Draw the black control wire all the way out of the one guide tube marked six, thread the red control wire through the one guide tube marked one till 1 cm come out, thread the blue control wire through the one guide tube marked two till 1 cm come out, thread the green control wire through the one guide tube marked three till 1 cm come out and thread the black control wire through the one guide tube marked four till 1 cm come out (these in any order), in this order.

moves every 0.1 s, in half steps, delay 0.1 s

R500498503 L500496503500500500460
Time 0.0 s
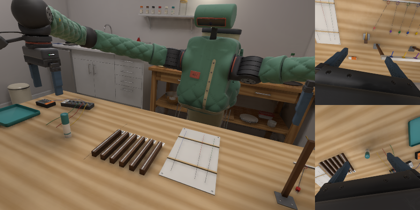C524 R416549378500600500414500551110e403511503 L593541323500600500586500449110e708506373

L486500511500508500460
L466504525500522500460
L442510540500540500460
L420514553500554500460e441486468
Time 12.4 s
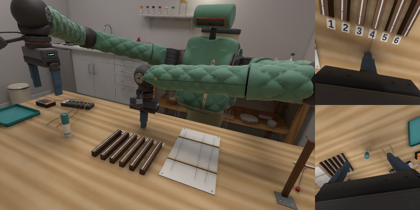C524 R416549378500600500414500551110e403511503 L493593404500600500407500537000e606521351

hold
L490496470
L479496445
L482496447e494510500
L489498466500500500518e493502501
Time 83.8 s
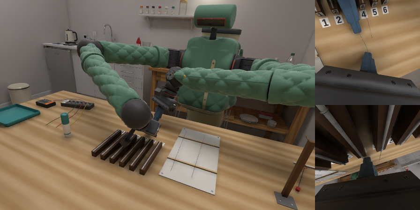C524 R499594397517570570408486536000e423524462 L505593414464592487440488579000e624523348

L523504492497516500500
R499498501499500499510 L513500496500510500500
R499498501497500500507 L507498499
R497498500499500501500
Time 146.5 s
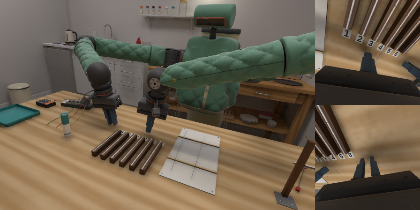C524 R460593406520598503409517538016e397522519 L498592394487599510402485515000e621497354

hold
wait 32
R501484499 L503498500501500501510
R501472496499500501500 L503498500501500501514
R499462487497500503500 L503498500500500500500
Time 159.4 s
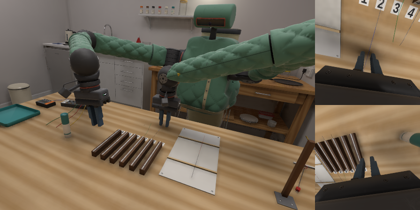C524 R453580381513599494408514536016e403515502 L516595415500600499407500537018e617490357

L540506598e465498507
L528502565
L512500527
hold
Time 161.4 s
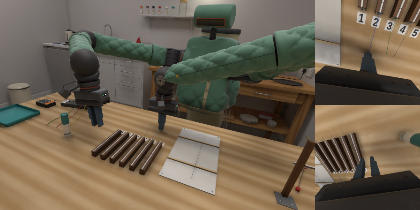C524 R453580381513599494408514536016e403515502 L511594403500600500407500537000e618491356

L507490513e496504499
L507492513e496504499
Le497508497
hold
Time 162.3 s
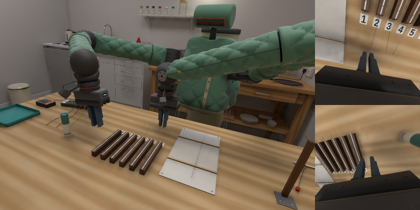C524 R453580380513599494408514536016e403515502 L513589403500600499407500537019e622489357

L559468412500502500500e589512494
L563482405e588522493
L562494406e581528494
L562500406500502500500e575530497
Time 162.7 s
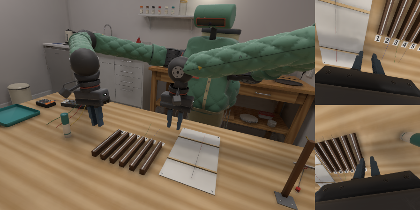C524 R453580381513599494408514536016e403515502 L524582386500600500408500538026e641489356

L562508406e571534498
R501496501 L561512407e561532499
L549520427
L533522451
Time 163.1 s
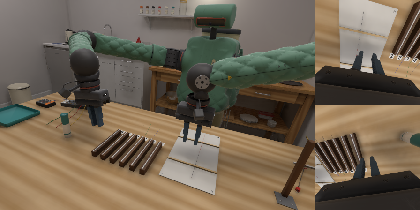C524 R453580381513599494408514536016e403515503 L536584366500600501408499539026e658495357

L514514478
hold
hold
hold
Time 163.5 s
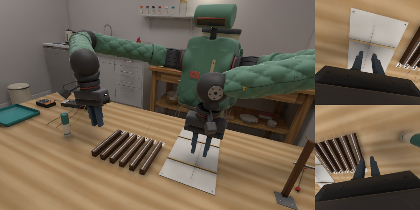C524 R453580380513599495408514536016e403515502 L541588359500600500408499539026e663498356

hold
hold
L499498504
hold
hold
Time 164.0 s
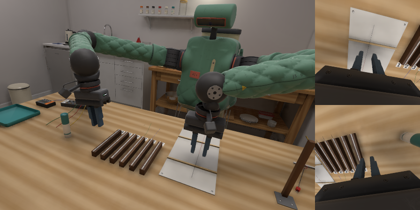C524 R453580380513599495408514536016e403515502 L540588359500600500408500539026e663498356

L500496500
hold
L501502501500500500488
L501524501
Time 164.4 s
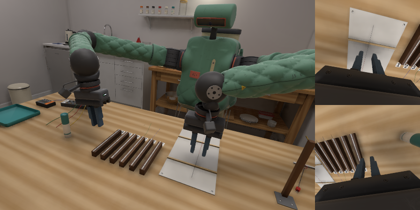C524 R453580381513599494408514536016e403515503 L540587359500600500408500539026e662498356

L501544501e480524488
L501544501e479520490
L501526501e482514493
L501510501e489510494
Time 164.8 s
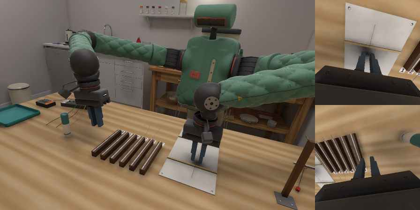C524 R453580380513599495408514536016e403515502 L540596359500600500408500539014e661500355

Le489510494
hold
hold
hold
L501500501500500500486
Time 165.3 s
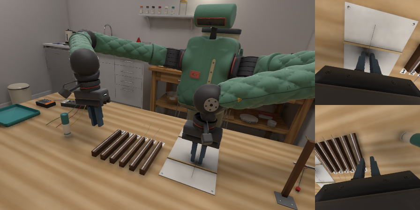C524 R453580381513599494408514536016e403515502 L540596359500600500408500539014e660501355

hold
hold
hold
hold
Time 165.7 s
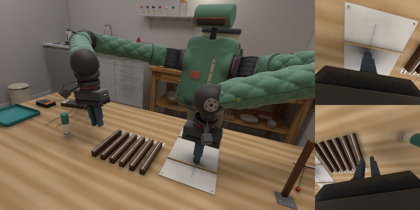C524 R453580381513599494408514536016e403515502 L540596359500600500408500539000e660501355

hold
L501494501
L501484501
L501470501
L500464503
L500474503
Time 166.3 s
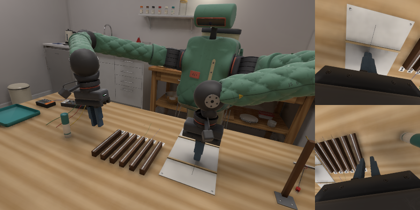C524 R453580380513599495408514536016e403515502 L540592359500600500408500539000e661500355

hold
hold
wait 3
L504496501
hold
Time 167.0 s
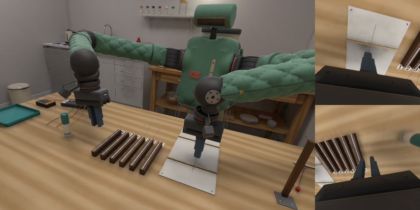C524 R453580380513599495408514536016e403515502 L540590359500600500408500539000e662499356

hold
hold
L501488524
L502480551e487490501
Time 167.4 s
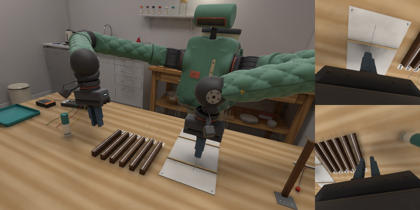C524 R453580380513599494408514536016e403515502 L540590359500600500408500539000e662499356

L495478581e476482501
L485484599e459482498
L470492607500498500500e438484494
L459502607e421486491
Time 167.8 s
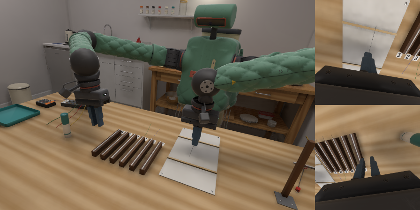C524 R453580381513599494408514536016e403515503 L539587373500600500408500539000e659495357

L448510598e404492490
L438514588e394498492
L433518563500498500500e397506492
L437518536e412510493
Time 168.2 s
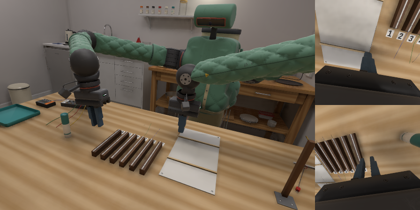C524 R453580380513599495408514536016e403516502 L529589394500600500408500538000e641491356

L457514508
L477508494
R506496500 L493502490
L500498497
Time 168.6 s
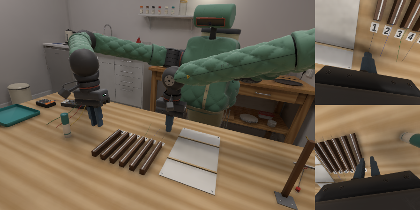C524 R453580381513599494408514536016e403515502 L518592397501600500407501537000e629492355

hold
hold
hold
R501496501 L503498500
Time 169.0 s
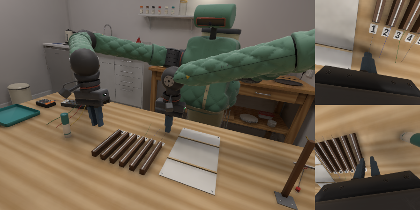C524 R453580381513599494408514537016e403515502 L518592397500600500407500537000e628492355

R503496500 L504498499
L504498499
hold
hold
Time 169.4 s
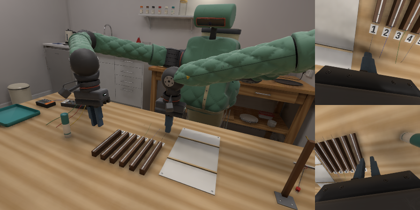C524 R453580380513599494408514536016e403515502 L518592397500600500407500537000e629492355

hold
L501498499
L500498494
hold
hold
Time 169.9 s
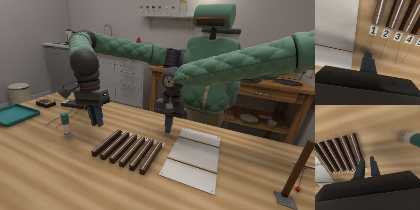C524 R453580381513599494408514536016e403515502 L518593396500600500407500537000e629493355

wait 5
L499496499
L497496494
hold
L501498499
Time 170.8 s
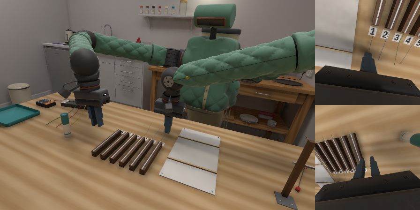C524 R453580381513599494408514536016e403515502 L517592395500600500407500537000e628493355

hold
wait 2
L489498469e496512496
L478498438e494518494
L481498440e493522493
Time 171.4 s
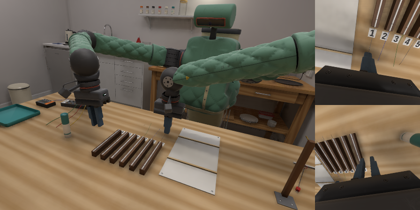C524 R453580381513599494408514536016e403515502 L516592393500600500407500537000e628493355

L488498462500500500518e496516493
L495496483e493510496
L500496494
hold
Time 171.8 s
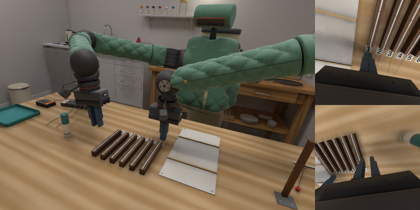C524 R453580380513599495408514536016e403515502 L513593383500600500407500537008e628495354

L506498509
L518500544
L534504584e496496501
L543504604e491492503
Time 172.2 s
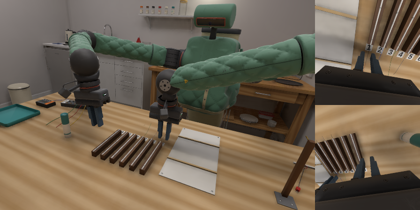C524 R453580380513599494408514536016e403515502 L514593387500600500407500537018e628495354

L544504605e486494503
L543506607e482496501
L544508608e475496503
L544506608e467496504
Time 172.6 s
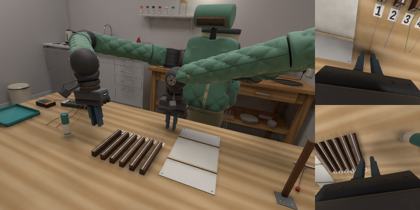C524 R453580381513599494408514536016e403515502 L523594408500600499407500537018e627491356

L540504598e469494502
L528502563
hold
L503498503
